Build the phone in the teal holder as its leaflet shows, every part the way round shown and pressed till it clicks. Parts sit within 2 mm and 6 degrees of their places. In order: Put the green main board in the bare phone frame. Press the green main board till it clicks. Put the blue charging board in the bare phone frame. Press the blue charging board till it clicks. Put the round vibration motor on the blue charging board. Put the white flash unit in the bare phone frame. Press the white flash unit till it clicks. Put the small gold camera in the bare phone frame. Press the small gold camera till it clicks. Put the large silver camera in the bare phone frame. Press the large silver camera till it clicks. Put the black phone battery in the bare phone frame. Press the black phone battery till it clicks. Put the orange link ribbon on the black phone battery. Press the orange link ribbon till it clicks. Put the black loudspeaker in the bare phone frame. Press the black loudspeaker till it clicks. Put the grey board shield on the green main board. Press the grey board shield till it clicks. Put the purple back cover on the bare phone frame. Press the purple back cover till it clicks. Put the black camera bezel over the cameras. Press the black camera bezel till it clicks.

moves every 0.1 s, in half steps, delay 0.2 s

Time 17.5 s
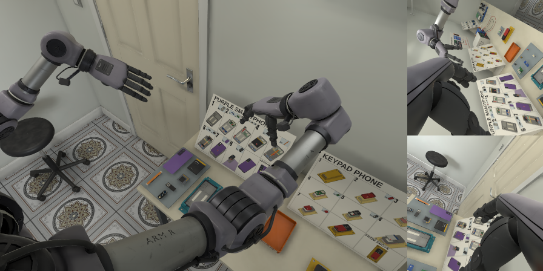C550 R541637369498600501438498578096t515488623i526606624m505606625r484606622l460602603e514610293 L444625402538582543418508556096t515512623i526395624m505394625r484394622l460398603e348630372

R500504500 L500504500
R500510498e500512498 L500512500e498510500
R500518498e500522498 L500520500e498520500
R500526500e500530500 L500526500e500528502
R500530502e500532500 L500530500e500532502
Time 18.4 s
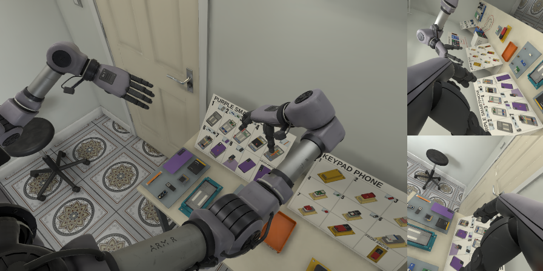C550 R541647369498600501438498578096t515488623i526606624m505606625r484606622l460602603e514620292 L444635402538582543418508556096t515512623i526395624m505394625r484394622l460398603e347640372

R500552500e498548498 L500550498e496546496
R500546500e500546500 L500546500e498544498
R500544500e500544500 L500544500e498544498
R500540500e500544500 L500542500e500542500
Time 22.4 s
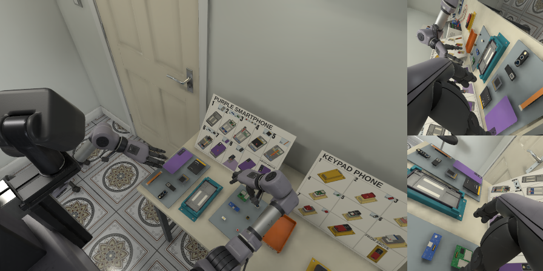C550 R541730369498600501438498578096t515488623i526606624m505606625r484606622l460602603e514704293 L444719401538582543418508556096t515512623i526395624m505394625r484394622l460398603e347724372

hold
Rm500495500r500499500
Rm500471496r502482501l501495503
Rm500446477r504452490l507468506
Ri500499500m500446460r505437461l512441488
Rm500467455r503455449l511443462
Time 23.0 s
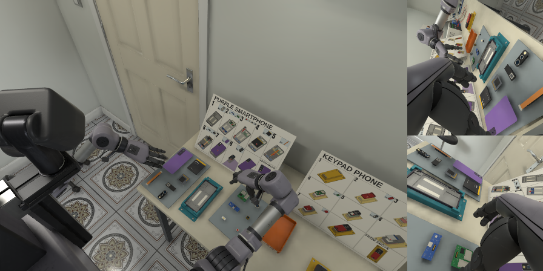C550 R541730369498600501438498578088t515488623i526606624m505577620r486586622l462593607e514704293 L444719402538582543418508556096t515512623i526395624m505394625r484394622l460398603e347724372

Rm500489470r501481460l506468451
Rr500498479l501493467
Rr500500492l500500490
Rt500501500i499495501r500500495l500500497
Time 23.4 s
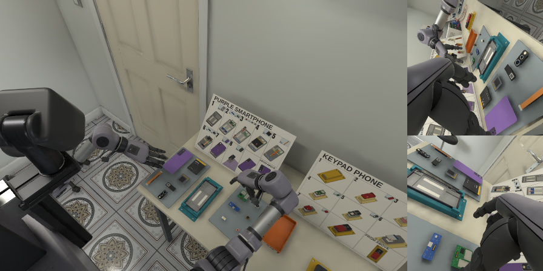C550 R541730369498600501438498578071t515488623i526604624m505544576r489540571l473537563e514704293 L444719402538582543418508556096t515512623i526395624m505394625r484394622l460398603e347724372

R502510502t500504501i499491501l500500498
R505520507t500508501i499488501
R509530511t500510501i499489499
R511536513t500511500i499489494
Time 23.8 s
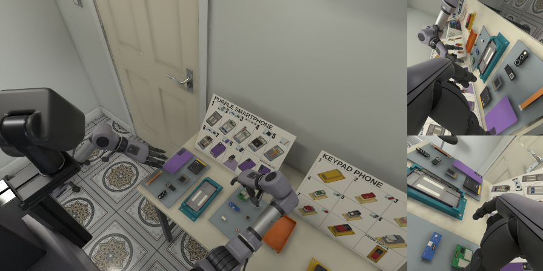C550 R542732370498600501438498578063t515492624i525596626m505544575r489540566l473537560e513704293 L444719401538582543418508556096t515512623i526395624m505394625r484394622l460398603e347724372

R513540513t500511497i499490490
R513540513t500511492i499490487
R511536513t500511487i500496493
R511534513t500508488i500497494
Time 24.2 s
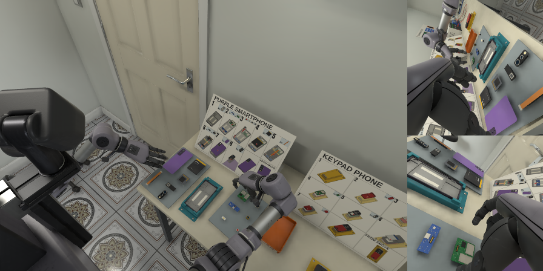C550 R544740372498600501438498578041t515506622i524581616m505544575r489540566l473537559e514701295 L444719402538582543418508556096t515512623i526395624m505394625r484394622l460398603e347724372

R509526509t500507500i499494498m500500498r500500499
R506520505t500499501i500500499m500500499r500500499
R502510502t500501498i500501500r500499500
Rt500500494i500502499r500500501
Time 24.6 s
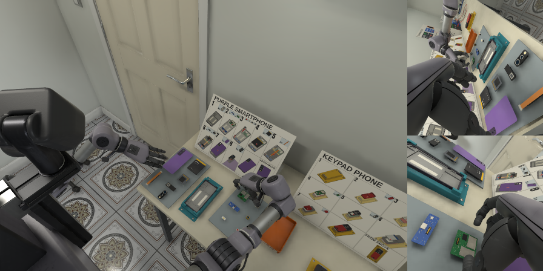C550 R546746374498600501437498578030t515515615i523575611m505544574r489540566l473537559e515698297 L444719402538582543418508556096t515512623i526395624m505394625r484394622l460398603e347724372

hold
hold
R500506500t500500499
R500514500
R500524500
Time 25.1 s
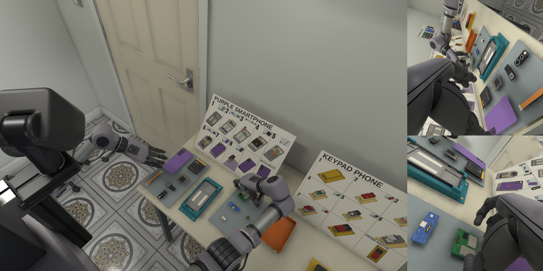C550 R546747374498600501438498578030t516515609i524577610m505544574r489540567l473537559e514698297 L444719402538582543418508556096t515512623i526395624m505394625r484394622l460398603e347724372

R502528500
R502520500
R500510500
hold
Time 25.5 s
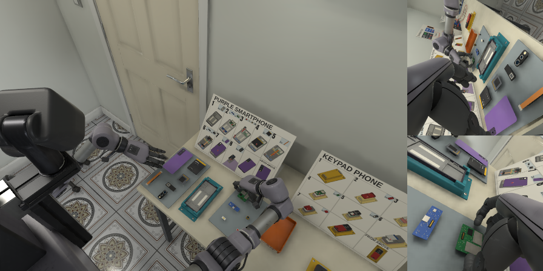C550 R546751374498600501437498578030t516515608i524577610m505544574r489540567l473537559e514698298 L444719402538582543418508556096t515512623i526395624m505394625r484394622l460398603e347724372

R500502500500502500500
hold
Rt500503500i500497500
Rt500505500i500495500
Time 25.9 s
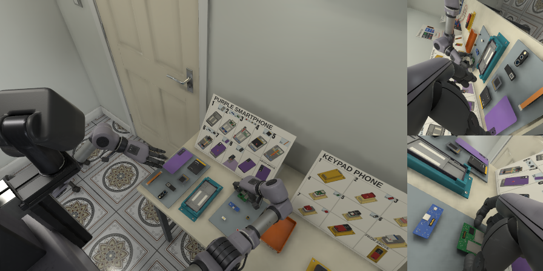C550 R546752375498600501438498579030t516515608i524577610m505544574r489540567l473537559e514698298 L444719402538582543418508556096t515512623i526395624m505394625r484394622l460398603e347724372

hold
Rt500505500i500495500
Rt500501500i500499500
Rt500502499i500497499m500500499r500500498l500500499
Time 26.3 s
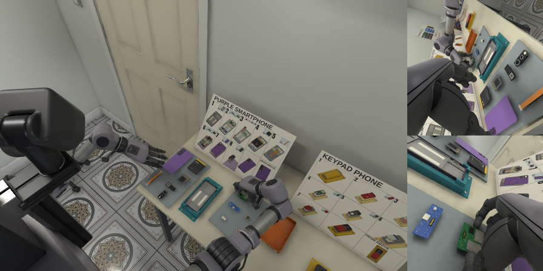C550 R546752375498600501438498579024t515520608i523572610m505544573r489540566l473537559e514698297 L444719402538582543418508556096t515512623i526395624m505394625r484394622l460398603e347724372

Rt500503499i500496498m500500497r500500497l500500497
Rt500505499i499495498
Rm500500497r500500497
Rm500500497r500500497l500500498
Rm500500497l500500498
Rm500500497r500500497l500500498
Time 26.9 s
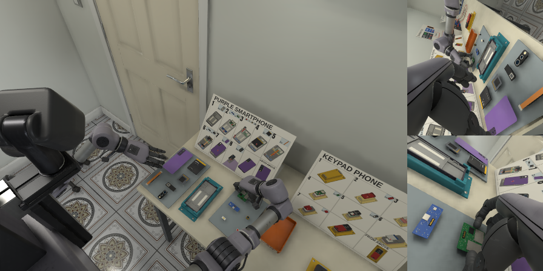C550 R546752375498600501438498579023t515520608i523572609m505544570r489540562l473537556e514698297 L444719402538582543418508556096t515512623i526395624m505394625r484394622l460398603e347724372

hold
R500498500t501504499m500500497r500501497l500501498
R500494500
R496486500
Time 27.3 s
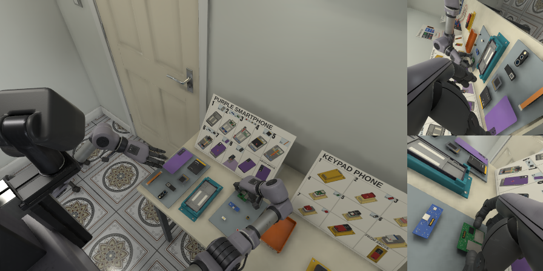C550 R546752375498600501438498579023t515520608i523572609m505544567r489540559l473537554e514698297 L444719402538582543418508556096t515512623i526395624m505394625r484394622l460398603e347724372

R492480501r500501499l500501499
R478474504500498500500
R455470508500496500500
R430472514500496500500
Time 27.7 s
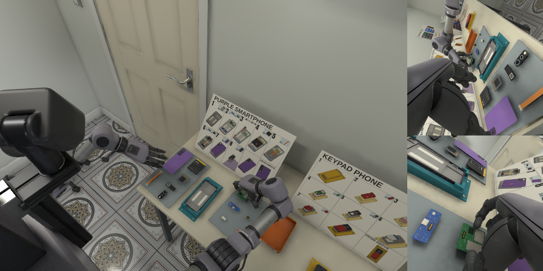C550 R544748375498600501438498578022t515521608i523572609m505544565r488542557l473539552e513700297 L444719401538582543418508556096t515512623i526395624m505394625r484394622l460398603e347724372

R412476518500496500500 L500500500
R404484519500496500500
R400492519500496502500
R406500517500494502500
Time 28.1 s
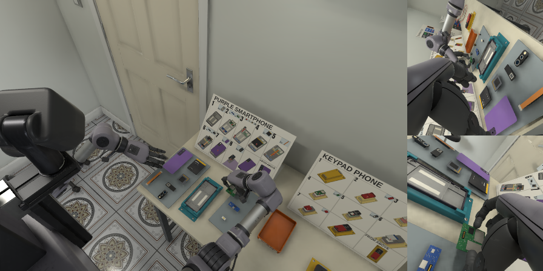C550 R528743378499600502436498577022t515521608i523572609m505544565r488542557l473539552e504710297 L444719402537582543418508556096t515512623i526395624m505394625r484394622l460398603e348724372

R418508515
R441512511
R463514507500498502500
R484512504
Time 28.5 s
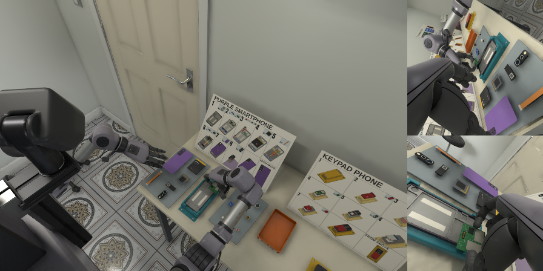C550 R511744381499600502434498575022t515521608i523572609m505544565r488542557l473539552e493717298 L444719402537582543418508556096t515512623i526395624m505394625r484394622l460398603e348724372

R494508501
hold
R500500500
hold
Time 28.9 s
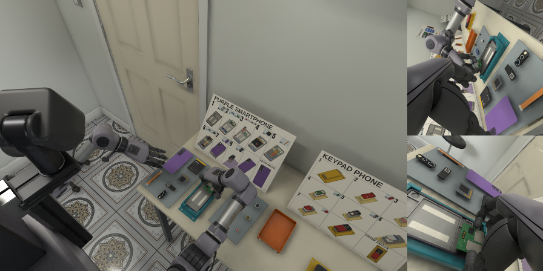C550 R509746381498600501433498574022t515521608i523572609m505544565r488542557l473539552e492718299 L444719402538582543418508556096t515512623i526395624m505394625r484394622l460398603e348724372

hold
R500508500496500504500
R500514498491500505500
R502514500489500507500
R502510500491500505500
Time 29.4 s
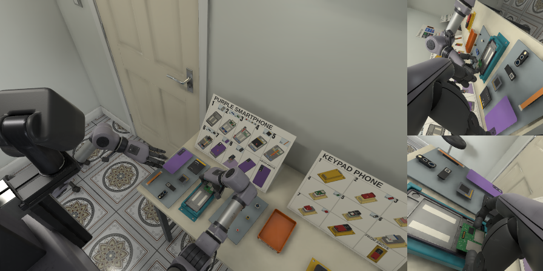C550 R509747381496600499433498574022t515521608i523572609m505544565r488542557l473539552e492717299 L444719401538582543418508556096t515512623i526395624m505394625r484394622l460398603e348724372

hold
hold
hold
R500502502
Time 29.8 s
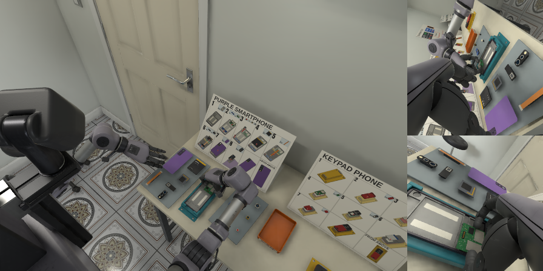C550 R509748381494600495433500574022t515521608i523572609m505544565r488542557l473539552e493716300 L444719402538582543418508556096t515512623i526395624m505394625r484394622l460398603e348724372

R500502502t501503499i500497499
Rt500501500i500499500
Rt500499500i500501500
hold
Rt500498500i500501500
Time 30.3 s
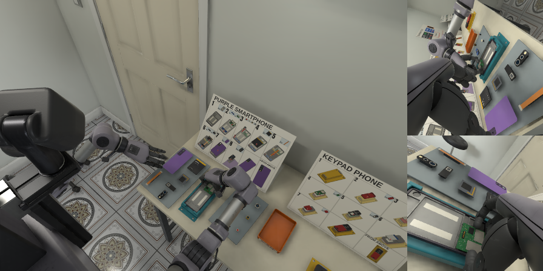C550 R509749381494600495433500574022t515520608i523572609m505544565r488542557l473539552e493716301 L444719402538582543418508556096t515512623i526395624m505394625r484394622l460398603e348724372

Rt500497500i500503500m500500502r500499502l500499502
Rt500497500i500504500m500499505r500499505l500499504
Rm500500506r500498506l500499505
Rm500500506r500499506l500500505
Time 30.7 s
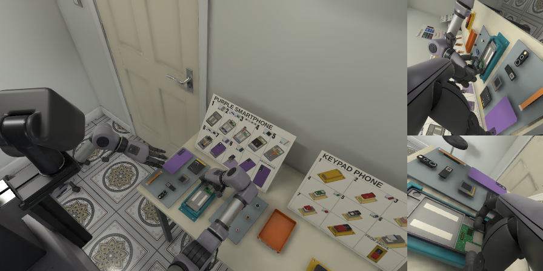C550 R509749381494600495433500574027t515518608i523575609m505544567r488541559l473538554e493716301 L444719402538582543418508556096t515512623i526395624m505394625r484394622l460398603e348724372

Rt500499500m500500504l500500503
Rm500500503l500500502
R500496500r500500501
R500490500r500500501
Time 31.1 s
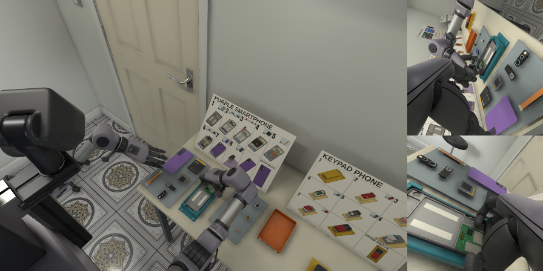C550 R509749381494600495433500574028t515517608i524577609m505543573r489540565l473538559e493716301 L444719402538582543418508556096t515512623i526395624m505394625r484394622l460398603e348724372

R500484500
R500482500
hold
R500496500
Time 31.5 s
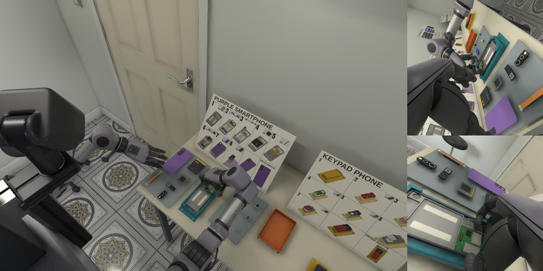C550 R509746381494600495433500575029t515516608i524577609m505543574r489540566l473538559e493715301 L444719402538582543418508556096t515512623i526395624m505394625r484394622l460398603e348724372

hold
hold
R493500505506500503500
R485500513514500505500
R474502520521498510500
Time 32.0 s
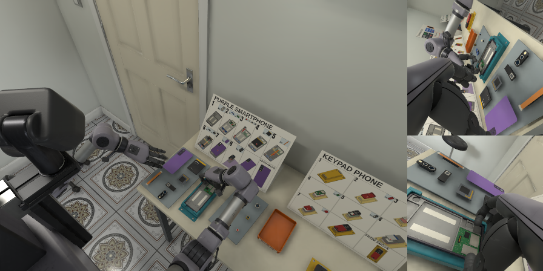C550 R508745382493600496433498574029t515516608i524577609m505544574r489540566l473538559e493715301 L444719402538582543418508556096t515512623i526395624m505394625r484394622l460398603e348724372

R472504521523498512500
R478506516519500510500
R489508509512500505500
R496510502
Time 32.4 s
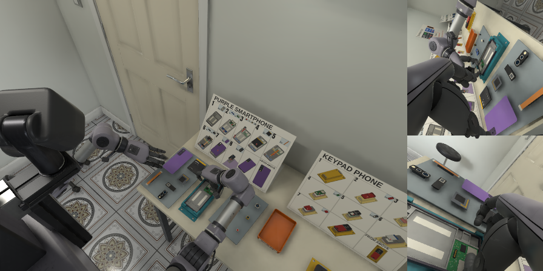C550 R503746386486599510433483573029t515516608i524577609m505544574r489540566l473538559e491718299 L444719402538582543418508556096t515512623i526395624m505394625r484394622l460398603e348724372

R500510500
R500510500
R500510500
R500510500
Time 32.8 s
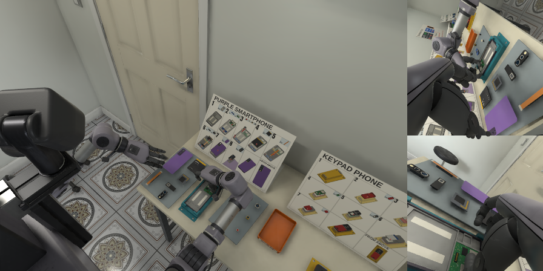C550 R503748386486598512433481572029t515516608i524577609m505544574r489540566l473538559e490719299 L444719402538582543418508556096t515512623i526395624m505394625r484394622l460398603e348724372

R500512500
Rt500500501
R498510498
R498500498502500502500t499500501
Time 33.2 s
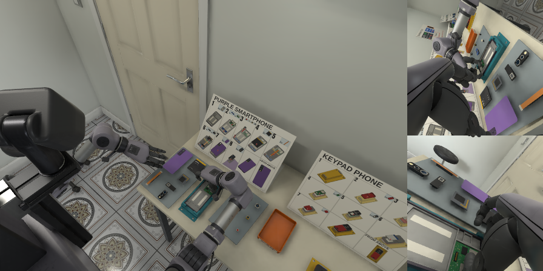C550 R503748387486598512433482572029t516516608i524577609m505544574r489540566l473538559e490719299 L444719402538582543418508556096t515512623i526395624m505394625r484394622l460398603e348724372

R500488496
R513474489t499500501
R526466484
R523476488
